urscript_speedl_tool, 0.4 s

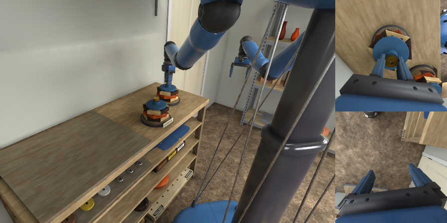R 503 424 1273, 0 100 0, -96 0 27, 94. L 29 474 1234, 0 100 0, 38 0 -93, 33. Base. Camera 613, 3 49 87, 100 -5 0

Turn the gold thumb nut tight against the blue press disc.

speedl(in_tool([0.000, 0.000, 0.000, 0.00, 0.00, 0.00]), a=5) # right
rq_move(0) # right
speedl(in_tool([0.000, 0.000, 0.001, 0.02, 0.01, 2.25]), a=5) # left
rq_move(255) # left
set_base([0.000, 0.000, 0.000])
